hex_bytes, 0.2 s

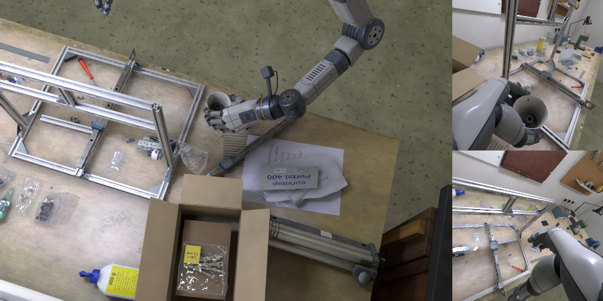R -203 873 706, 0 100 0, -88 0 -47, 96, tips 15 -12 123, 21 106 124, 4 106 125, -13 107 122, -28 104 102. L 8 1151 580, -50 65 57, 77 5 63, 56, tips 15 -10 125, 21 -82 125, 4 -81 126, -12 -76 122, -27 -78 109. Camera 1321, 2 93 36, 100 -3 0

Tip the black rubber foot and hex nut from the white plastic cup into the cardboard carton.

8008008008008008000008008008008008008008008008008008008008008008007F36615D59D5812785922800800800800800800800800800800800800800800800
